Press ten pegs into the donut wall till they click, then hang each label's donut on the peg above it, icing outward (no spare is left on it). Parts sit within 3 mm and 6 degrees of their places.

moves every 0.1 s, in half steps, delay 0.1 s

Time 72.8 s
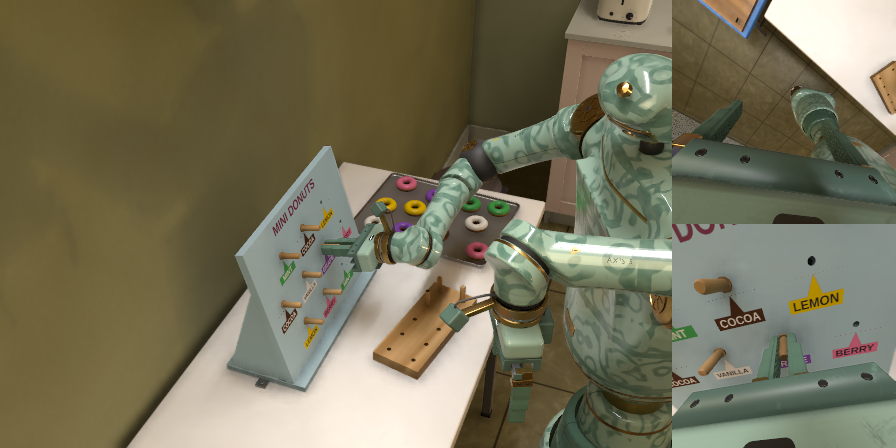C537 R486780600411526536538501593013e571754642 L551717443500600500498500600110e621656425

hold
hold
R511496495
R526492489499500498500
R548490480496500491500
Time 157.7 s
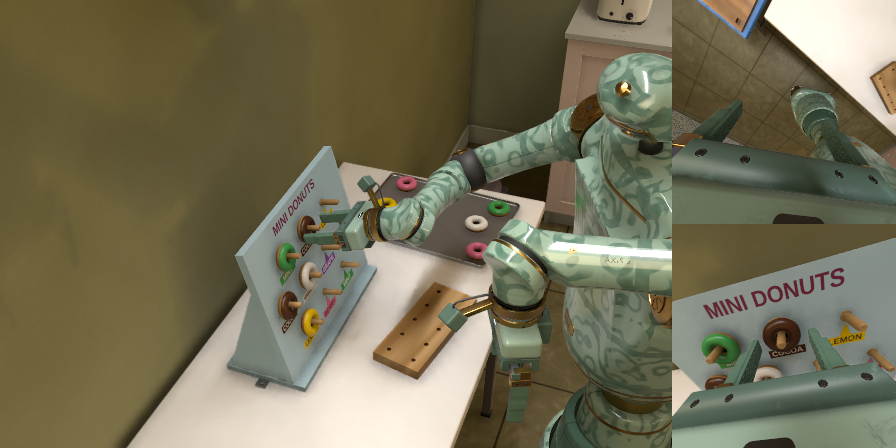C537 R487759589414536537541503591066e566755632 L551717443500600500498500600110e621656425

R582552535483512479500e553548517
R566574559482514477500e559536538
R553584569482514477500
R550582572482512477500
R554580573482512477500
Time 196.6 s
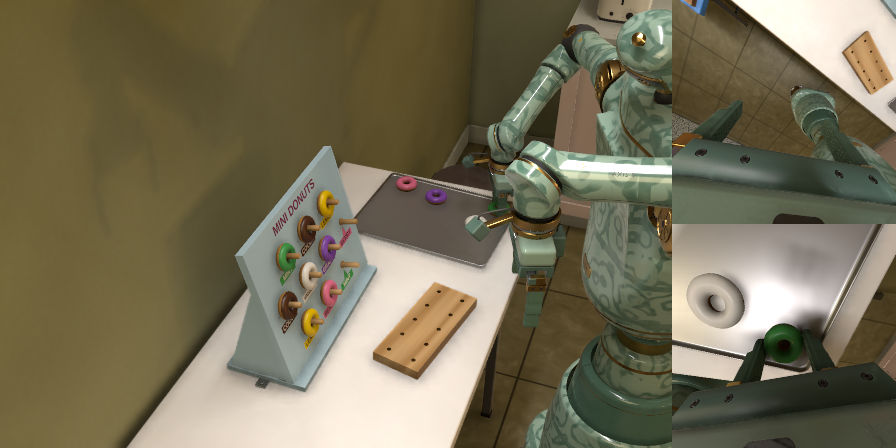C537 R594820684500600500496500600050e640720719 L565717487500600500503500600110e633656465

R472454475501508519500
R451454451503512527500
R436460436502512532500
R429470428501514534500
R427476424501514534500
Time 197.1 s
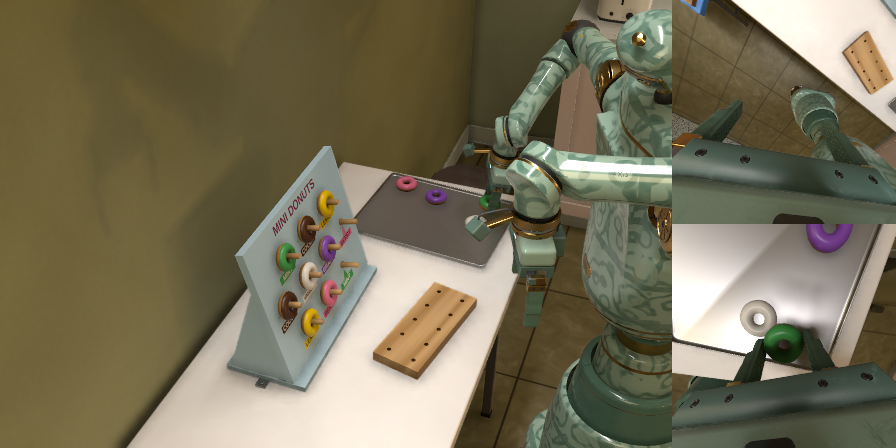C537 R583809673478598503505498600051e639726718 L565717487500600500503500600110e633655465

R425478423504514535500
R424482421504514535500
R424484421501514534500e464616435
R424486421501514534500e460606424
R425486419504512535500
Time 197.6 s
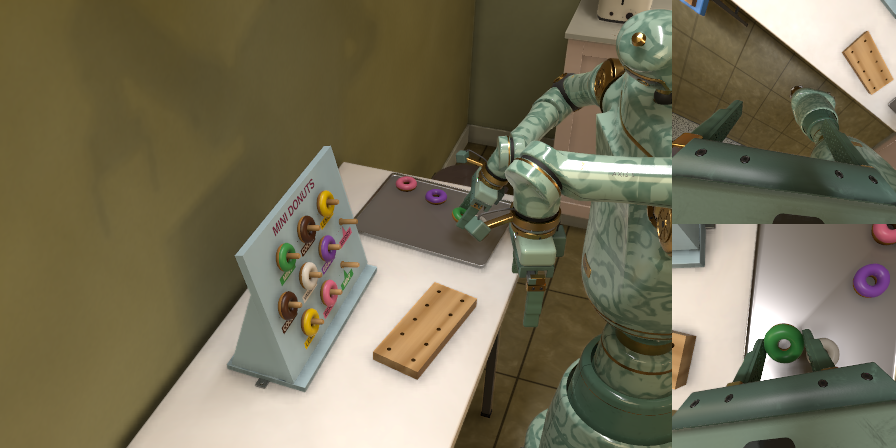C537 R562804652449586510520501598050e631758703 L565717487500600500503500600110e634656465

R426486420504512535500
R426488420503512533500
R425488423503512533500e453554407
R425488423503514533500e449540409
R425488423503512533500e450528410
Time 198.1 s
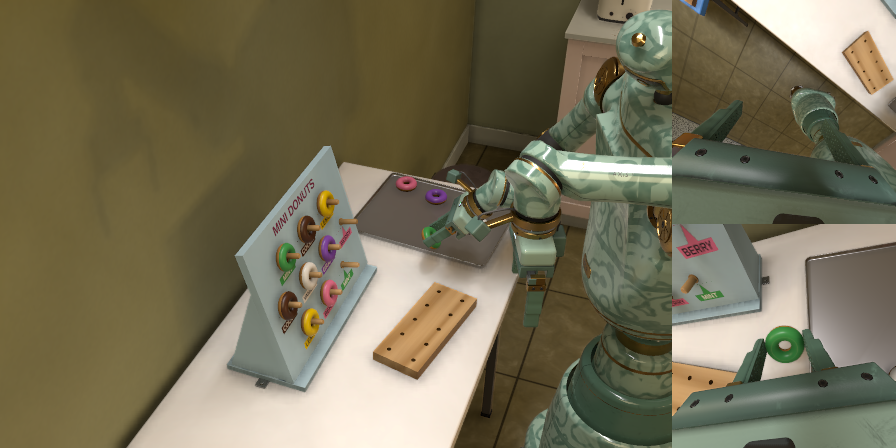C537 R541800631427565520531506595051e619776677 L565717487500600500503500600110e634656465

R425488423503512533500e448518411
R424490428503512533500e447508414
R421490429503512533500e444498413
R418492434502510532500e442488414
R422494444501510528500e446480418
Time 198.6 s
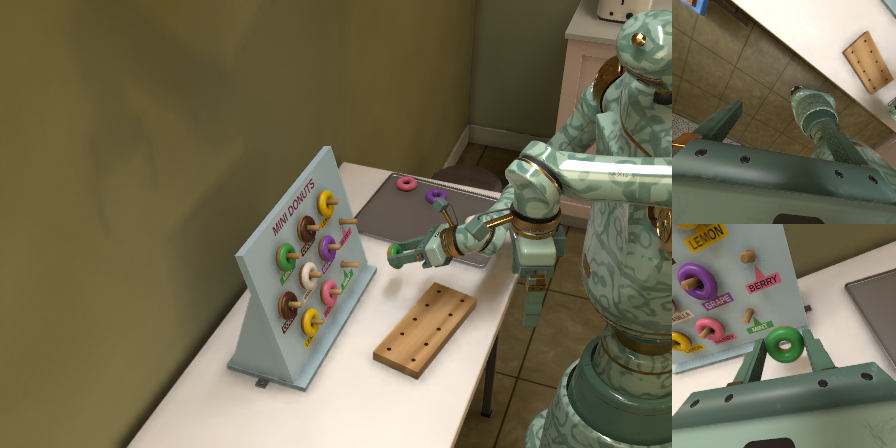C537 R520796611414540532541515590050e604777652 L565717487500600500503500600110e634656465

R437498463501506519500
R454502484502502510500
R476506499502500504500
R494506502
R501502502500500500500
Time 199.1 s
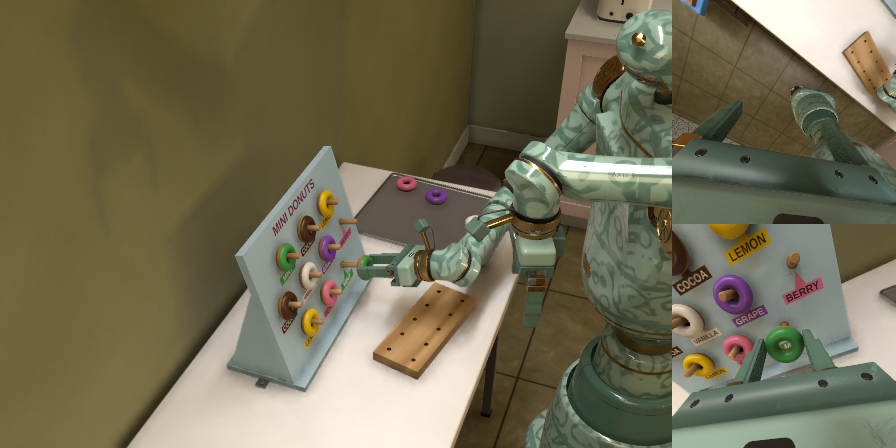C537 R507796604411528537543520588050e597773643 L565717487500600500503500600110e633655465

hold
hold
hold
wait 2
R496494506
R488490512499498498500
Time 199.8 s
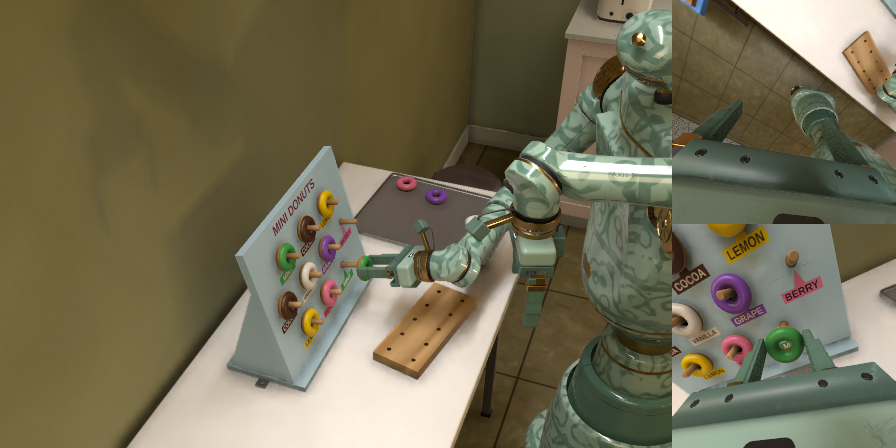C537 R507795605411528537543520588051e597773643 L565717487500600500503500600110e633655465

R476496514
R468504516498500501500
R465510515
R469510513
R477508512
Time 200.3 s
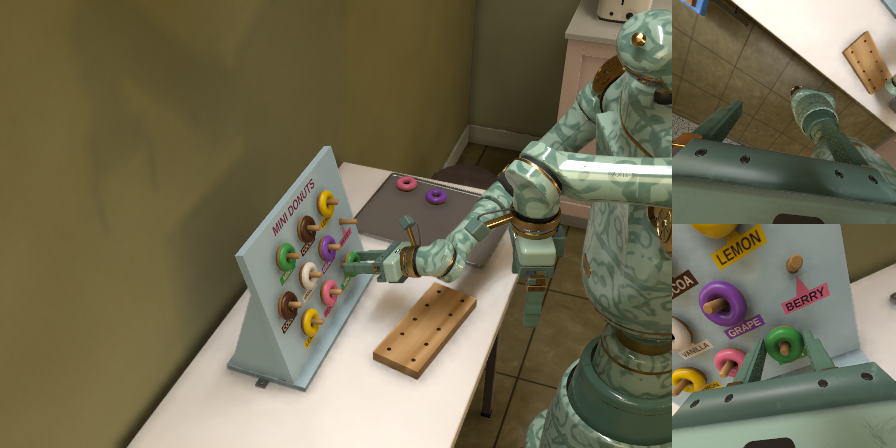C537 R498797609411528536542520588051e593770644 L565717487500600500503500600110e634655465

R482504510
hold
hold
R498500501
hold
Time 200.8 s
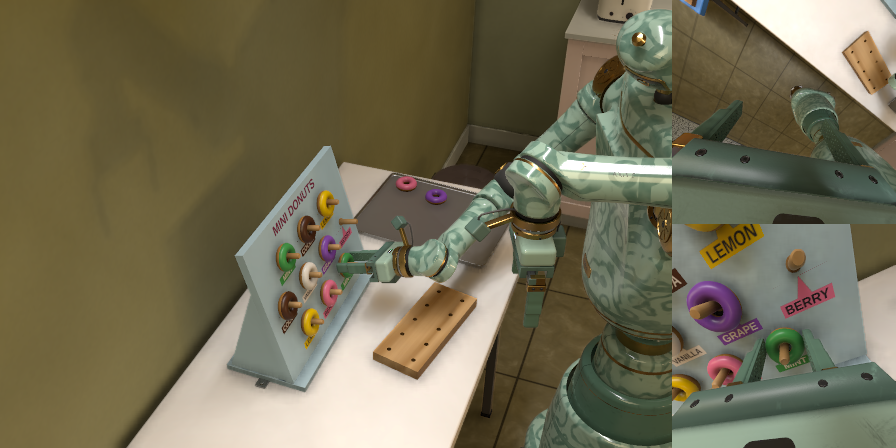C537 R496798610411528536542520588051e592769644 L565717487500600500503500600110e634655465

R500500500500500500515
hold
hold
hold
R504498500
R518496492500498496500e504504509
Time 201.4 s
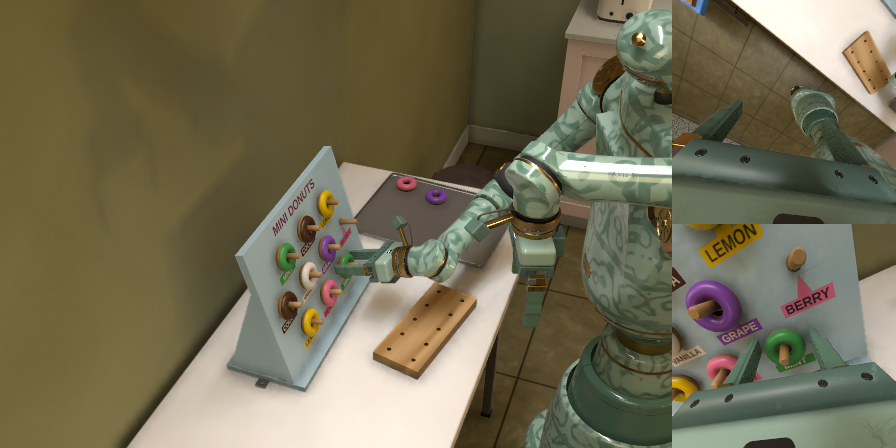C537 R496798610411528536542520588066e592769644 L565717487500600500503500600110e633655465

R536492487501496491500e511510517
R560488492500492485500e530522535
R577488507501488476500e541526552
R570496538500484470500e540516574
R551502570501482467500e532500593
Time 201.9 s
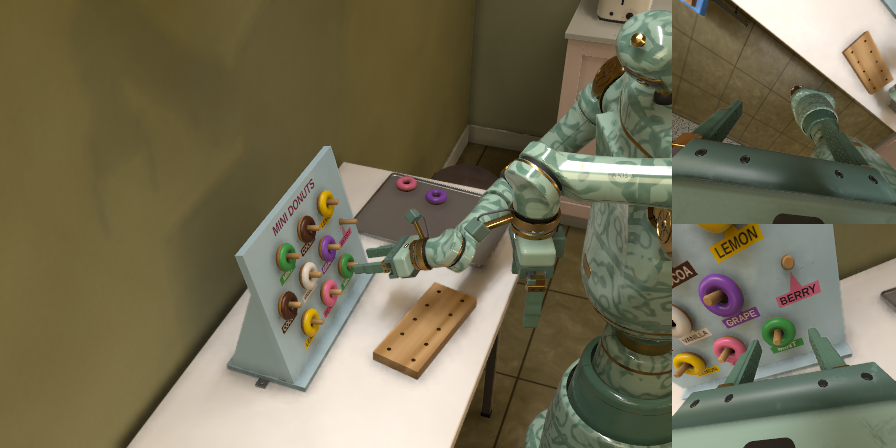C537 R510795609414541529538514592066e600774656 L565717487500600500503500600110e634656465

R538508592501482467500e528486603
R532510602501484465500e525472607
R527510606501484465500e522458606
R523510607501482465500e523448601
R522510610499482466500e523440597
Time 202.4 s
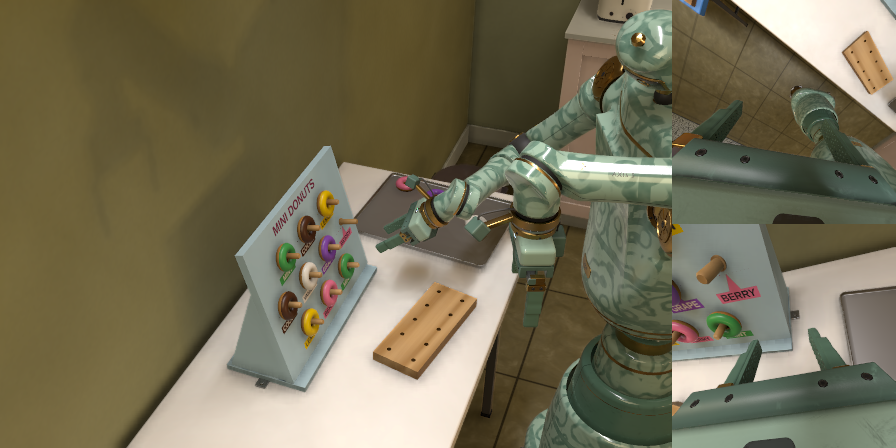C537 R519798635427566516524503597066e607765684 L565717487500600500503500600110e634656465

R523510612499484466500e524436590
R525510611501484467500e524434579
R526510608501482467500
R526510608499482466500
R526512608499484466500
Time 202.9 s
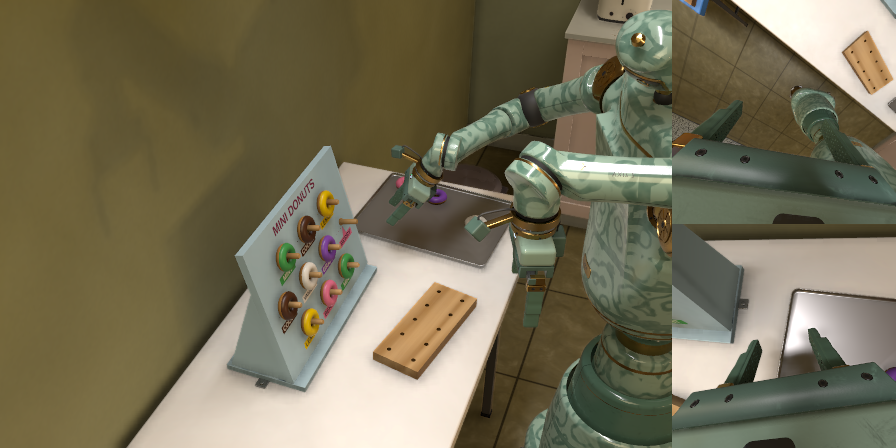C537 R526802664449586506507497600066e614748704 L565717487500600500503500600110e634656465

R525512607501484467500
R526512608501482465500
R528512608501482465500
R528514608500482468500
R527516606500482468500
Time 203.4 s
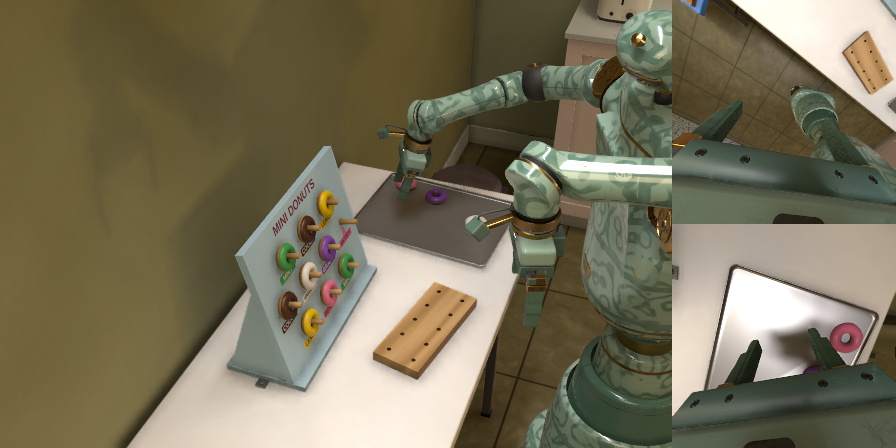C537 R533806694478598501490497599066e614740708 L565717487500600500503500600110e634656465

R526518598502484469500
R520520574503488475500
R513520547502492484500
R507512521501496493500
R502504506
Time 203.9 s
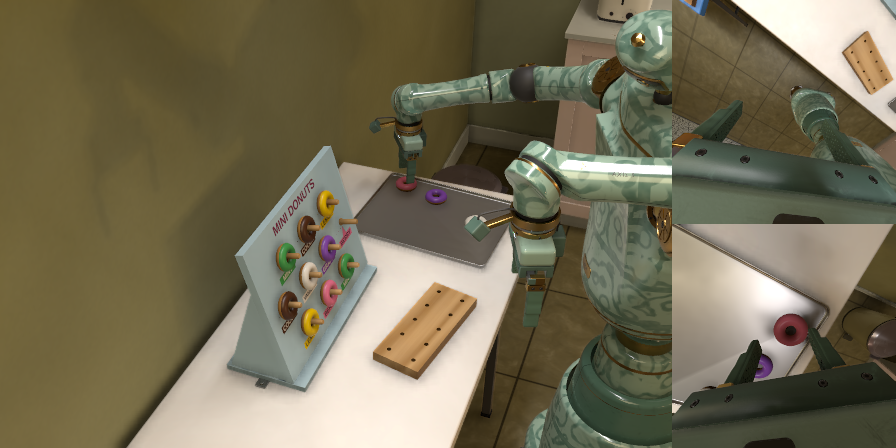C537 R537811714500600499479501598066e608741705 L565717487500600500503500600110e634656465

hold
hold
R501508502
R500518506
R500532506
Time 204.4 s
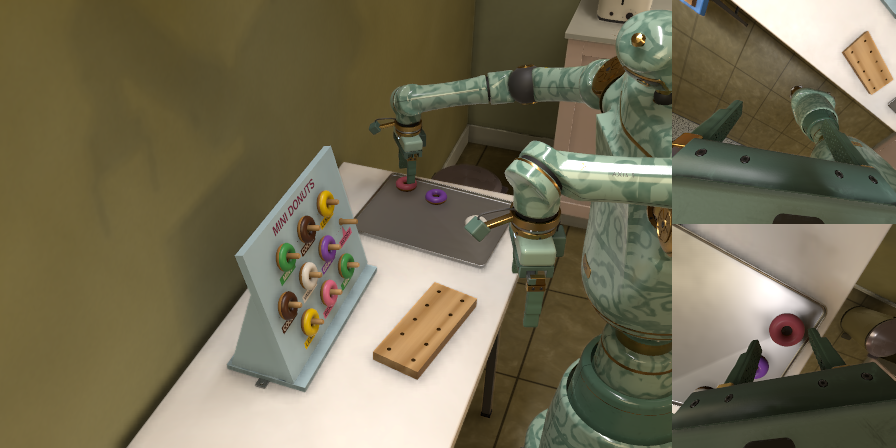C537 R538812715500600500478500598066e607741704 L565717487500600500503500600110e634656465

R500538504
R501534502
R500524500
R500512500
hold
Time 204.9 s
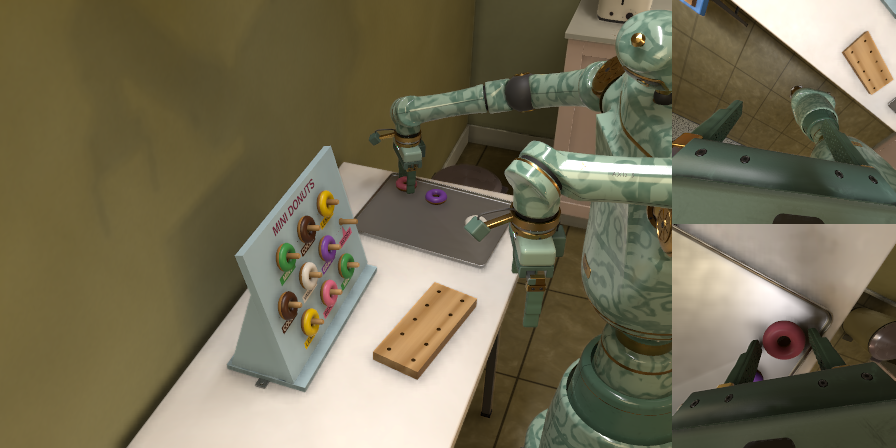C537 R538820716500600500478500598066e605745701 L565717487500600500503500600110e634656465

hold
R502498499500500500490
hold
hold
hold
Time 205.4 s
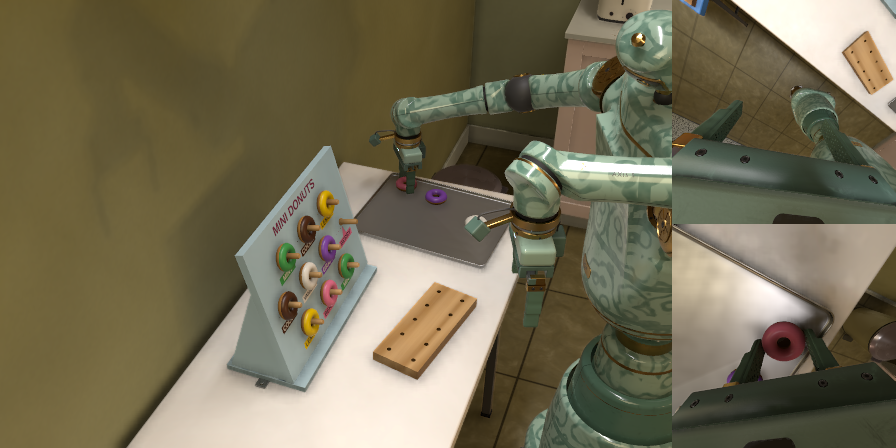C537 R538821715500600500478500598056e606745701 L565717487500600500503500600110e634656465

hold
hold
R500500500500500500497
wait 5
R500500500500500500497
hold
hold
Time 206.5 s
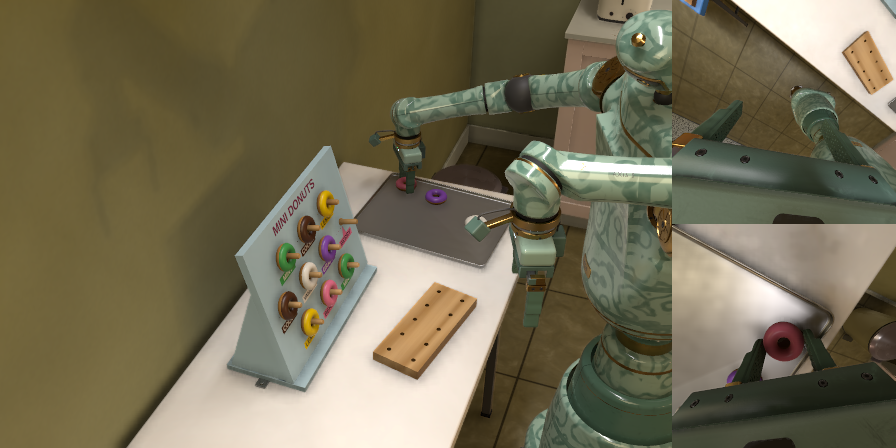C537 R537821715500600500478500598051e605745701 L565717487500600500503500600110e634656465

hold
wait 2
R500482500502500504500
R498464494501502508500
R491448473501508519500
R484442446503512527500
